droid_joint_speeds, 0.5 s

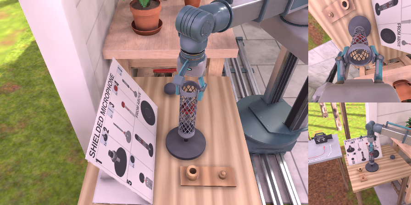R joints -27 101 159 161 0 -101 158, 732 346 262, 0 0 -100, 75 -66 0, 55. Torso joints 588. Camera 974 859 794, -17 -68 -71, -96 29 -4

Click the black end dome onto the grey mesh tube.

[0.00, 0.00, 0.000, 0.000, 0.00, 0.00, 0.00, 0.21, 0.000]
